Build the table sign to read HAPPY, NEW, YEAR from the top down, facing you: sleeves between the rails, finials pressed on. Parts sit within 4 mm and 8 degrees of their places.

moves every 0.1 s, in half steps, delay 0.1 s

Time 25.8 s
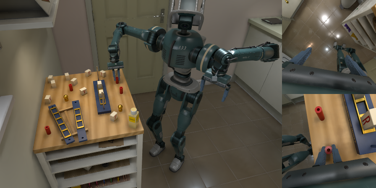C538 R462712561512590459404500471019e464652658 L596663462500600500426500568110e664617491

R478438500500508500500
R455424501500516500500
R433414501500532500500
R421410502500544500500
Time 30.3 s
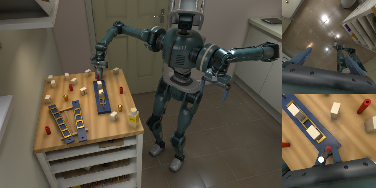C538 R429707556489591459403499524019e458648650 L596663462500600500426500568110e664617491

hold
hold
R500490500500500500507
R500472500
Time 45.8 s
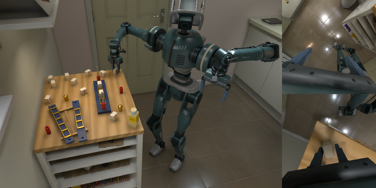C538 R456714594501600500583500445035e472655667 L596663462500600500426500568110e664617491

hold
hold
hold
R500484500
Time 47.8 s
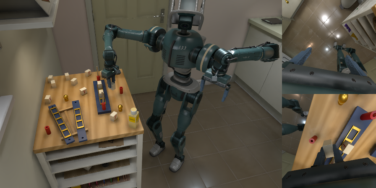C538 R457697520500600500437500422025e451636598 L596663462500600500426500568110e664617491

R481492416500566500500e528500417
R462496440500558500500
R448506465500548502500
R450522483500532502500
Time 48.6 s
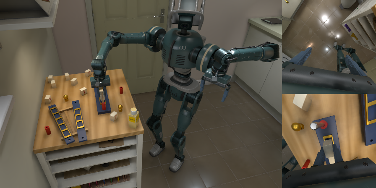C538 R445703502499600500404499472025e457640576 L596663462500600500426500568110e664617491

hold
R500500500
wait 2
R500506502502500502500
R500514502504500501500
R500518500
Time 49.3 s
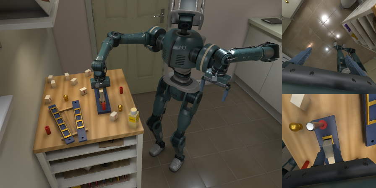C538 R445704502499600501404499472025e458641576 L596663462500600500426500568110e664617491

R500516500
R500514500
R500510500
R500506500
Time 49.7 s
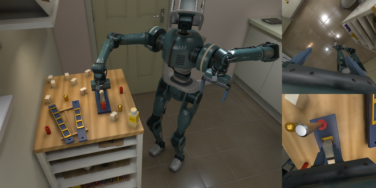C538 R445707502499600502404499472025e458642575 L596663462500600500426500568110e664617491

hold
hold
R500500500500500500514
hold
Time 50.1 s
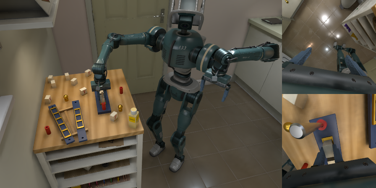C538 R445708502499600502404499471025e458642575 L596663462500600500426500568110e664617491

hold
hold
R500490500500500500508
R500472500
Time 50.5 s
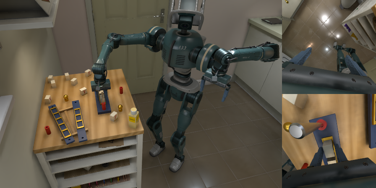C538 R445707502499600502404499471047e458642575 L596663462500600500426500568110e664617491

R493458507
R482454520
R464460536500514500500
R445474554501536496500
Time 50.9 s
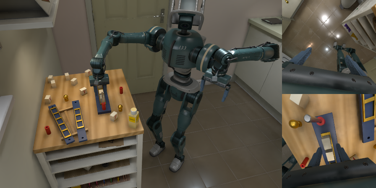C538 R442699505499600502404499473047e457639577 L596663462500600500426500568110e664617491

R434488566501558494500
R430498569499572494500
R432502567498578492500e484500552
R432502567498580492500e487498549
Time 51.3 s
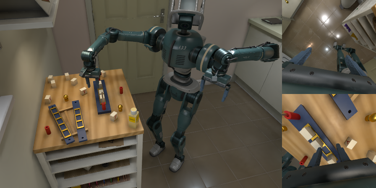C538 R426697521505600500403504526047e452638591 L596663462500600500426500568110e664617491

R430502567497582495500
R432504567495580495500
R429504565495580495500
R429504565495580495500
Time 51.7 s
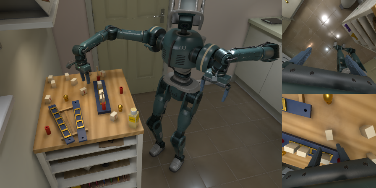C538 R413697534507600494431509572047e450639600 L596663462500600500426500568110e664617491

R429502565493580497500
R427502565494580499500
R425502566494582499500
R425504566494580499500
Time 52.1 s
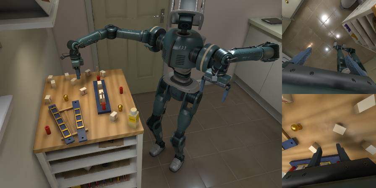C538 R397698549502599485485515598047e449640609 L596663462500600500426500568110e664617491

R424504568493580504500
R426504568495580503500
R431506565496564503500
R440512557498536502500
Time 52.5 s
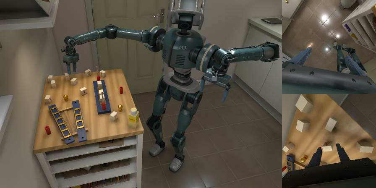C538 R380699564491598482543520588047e449642615 L596663462500600500426500568110e664617491

R455516542498514502500
R476516523
R491512508
hold
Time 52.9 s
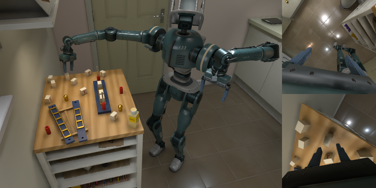C538 R372702572488598482552521583047e448646611 L596663462500600500426500568110e664617491

hold
R500500500
hold
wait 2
R506494491
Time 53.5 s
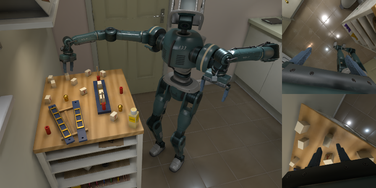C538 R372702572488598482551522583047e448646611 L596663462500600500426500568110e664617491

R513488481502506498500
R514488479503532495500
R516496478507560495500
R518500478509574492500e501480473
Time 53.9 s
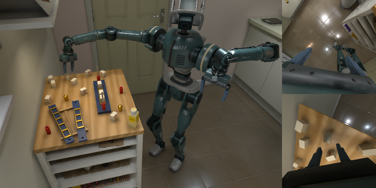C538 R375700568487598486565519574047e448644611 L596663462500600500426500568110e664617491

R520500476508582488500
R520498478506584487500
R522502477504584487500
R522502475502584487500
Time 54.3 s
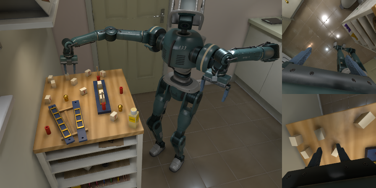C538 R379700563490600498597510523047e449642603 L596664462500600500426500568110e664617491

R521502473500580488500
R523506471500568490500
R522508469498550492500
R516514478499526496500
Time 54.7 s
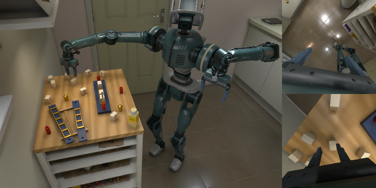C538 R384701556499600501594502465047e451644592 L596663462500600500426500568110e664617491

R510516488
R503512495
hold
hold
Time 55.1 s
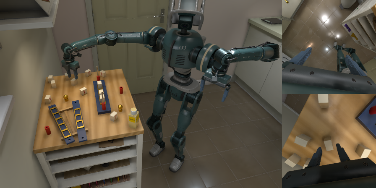C538 R386704554499600501592501462047e451645592 L596663462500600500426500568110e664617491

hold
hold
R500516500500500500492
R500530500500498500500
R500538500
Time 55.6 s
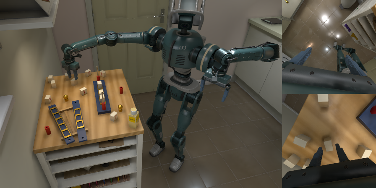C538 R386706554499600501593501462039e451646592 L596663462500600500426500568110e664617491

R500536500
R500528500
R500516500
R500506500
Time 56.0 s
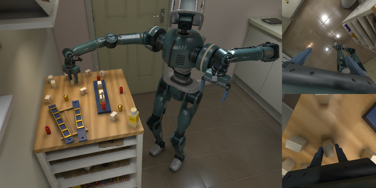C538 R386713554499600501593501463039e451650592 L596663462500600500426500568110e664617491

hold
R500500500500500500461
hold
hold
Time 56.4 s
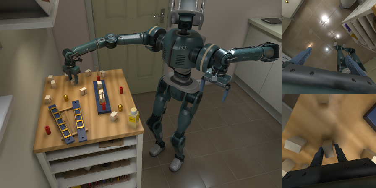C538 R386713554499600501593501463033e451650592 L596663462500600500426500568110e664617491

hold
hold
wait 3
R500482500
R501466496
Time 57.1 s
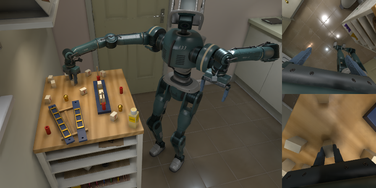C538 R386713554499600501593501463025e451650592 L596663462500600500426500568110e664617491

R511462484500496500500
R522466469500484500500
R526474464500458500500
R526482464498434500500
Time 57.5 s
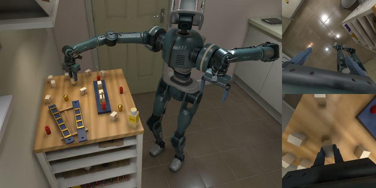C538 R388706551499600501595501468025e451645592 L596663462500600500426500568110e664617491

R526486464498422500500
R524488467498420500500
R526488464500418500500
R526490464500418500500
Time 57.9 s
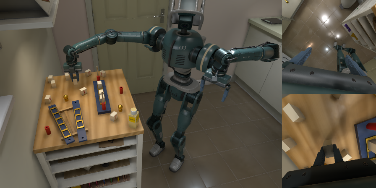C538 R394702542499600500595501530025e451642592 L596663462500600500426500568110e664617491

R526490464500418500500
R524490465500420500500
R524488465500420500500
R526490464500418500500
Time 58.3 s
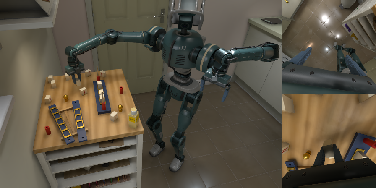C538 R400700534500600500560500580025e452642588 L596663462500600500426500568110e664617491

R526490464498418500500
R526490466498418500500
R528490468500418500500
R531490471500418500500e506488487
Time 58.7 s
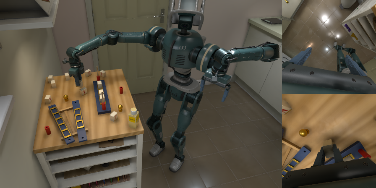C538 R405698528500600499510501599025e453641585 L596663462500600500426500568110e664617491

R536492476500418500500
R539492482500418500500
R541494490500418500500
R542496498500420500500
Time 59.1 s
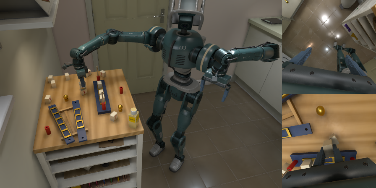C538 R412696522500600500450500587025e454639585 L596663462500600500426500568110e664617491

R544498506498420498500
R545498509500418498500
R543500512500418500500
R543502512500420500500
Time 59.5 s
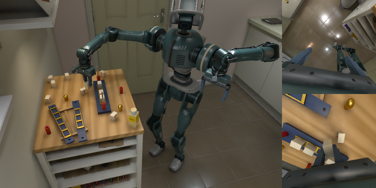C538 R422696523500600500409500541025e452637592 L596663462500600500426500568110e664617491

R541506512500420500500e496494529
R541510512500424500500
R544520514500450500500
R544528514500476500500
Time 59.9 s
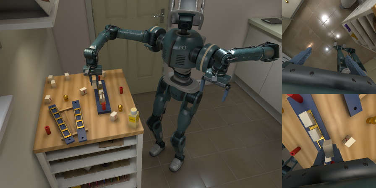C538 R431697525500600501402500482025e451637598 L596663462500600500426500568110e664617491

R529530511
R511524504
R502514500
hold
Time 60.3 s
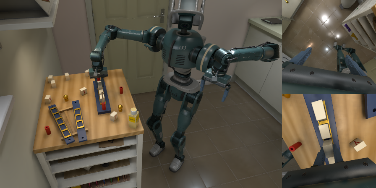C538 R438703527500600501404500472025e450638601 L596663462500600500426500568110e664617491

hold
hold
R500500500
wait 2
R500508500502498502500
R500514502
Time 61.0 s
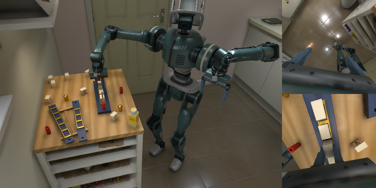C538 R438704527499600501404500471025e450639601 L596663462500600500426500568110e664617491

R500516502502498502500
R498514500
R500514500
R500512500
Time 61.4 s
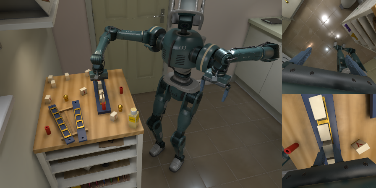C538 R437707527499600502405499470025e450640600 L596663462500600500426500568110e664617491

hold
R500502500
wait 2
R500500500500500500514
hold
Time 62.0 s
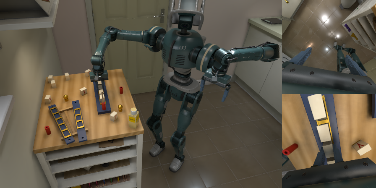C538 R438708527499600502404499470025e450641600 L596663462500600500426500568110e664617491

hold
hold
R500492500500500500509
R500474500
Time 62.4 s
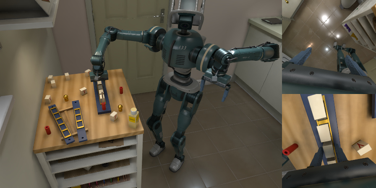C538 R438708527499600502404499470039e450641600 L596663462500600500426500568110e664617491

R495460497
R486456491
R471464479
R455480470
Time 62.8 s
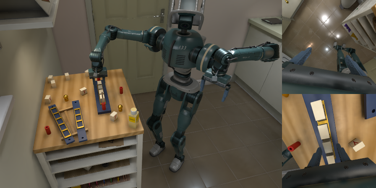C538 R436701527499600502404499470048e450638599 L596663462500600500426500568110e664617491

R451496467
R455504470
R455508470
R451510467
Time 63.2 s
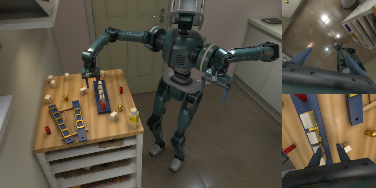C538 R426699520499600502404500470048e452639590 L596663462500600500426500568110e664617491

R453510469500502502500
R465508478
R479504488
hold
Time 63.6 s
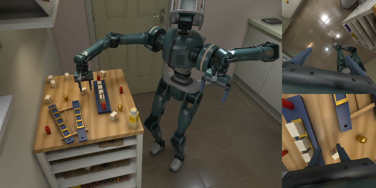C538 R417701514499600503404499471048e457643577 L596664462500600500426500568110e664617491

hold
hold
B503500505
B510500518
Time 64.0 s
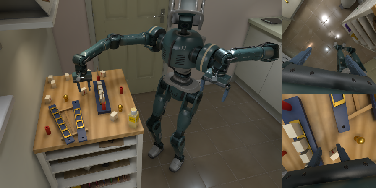C538 R416700513498600502404499471048e457643575 L596663462500600500426500567110e665617491

B520500535
B530500550
B535500560
B536501562
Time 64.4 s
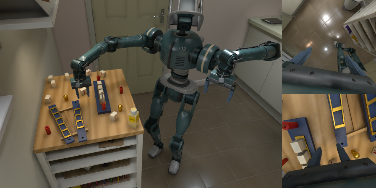C538 R418700492498600502407499462048e453643558 L602663459500600500420500560110e668617493

B534501558
B527501546
B518500531
B507500513
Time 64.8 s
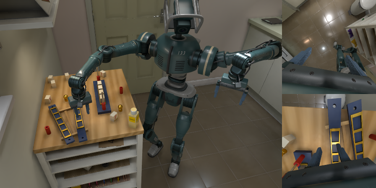C538 R428701452497600502416499446048e450643522 L615664452500600500410500544110e673617500

hold
hold
hold
R500502498
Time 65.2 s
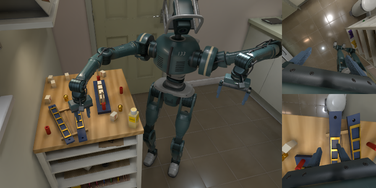C538 R429700451497600502417499445048e450643522 L616663453500600500410500543110e673617500

hold
hold
R497494496498502498514
R492490489495506497500
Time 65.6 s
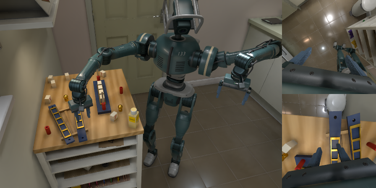C538 R428701451497600502417499445048e450643522 L616663453500600500410500544110e673617500

R488494482488516492500
R487502478481526487500
R484510479484524489500
R486516480486518493500
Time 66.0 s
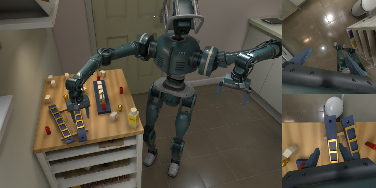C538 R426700447504600492410500457062e450645521 L616663453500600500410500543110e673617500

R493518487
R497516495
R500510498
hold
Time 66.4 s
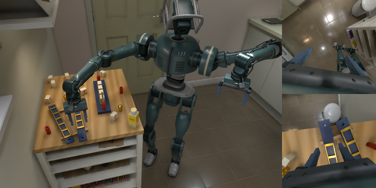C538 R424703444505599487407500462062e451648521 L616663453500600500410500543110e673617500

hold
hold
hold
R500516502500502500493
R500534502
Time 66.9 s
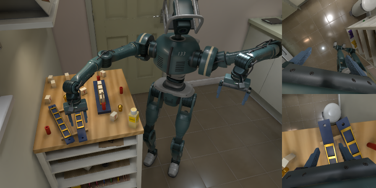C538 R424704444505599487407500462062e451648521 L616663453500600500410500543110e673617500

R498542502
R500538500
R500530500
R500518500
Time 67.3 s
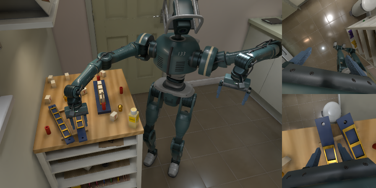C538 R424712445505599487407500463055e450651521 L616663453500600500410500543110e673617500

R500508500
hold
hold
R500500500500500500460
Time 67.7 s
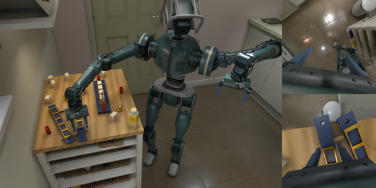C538 R424714445505599487407500463055e450653521 L616663453500600500410500543110e673617500

R500500500500500500460
R500500500500500500460
R500500500500500500460
R500500500500500500490
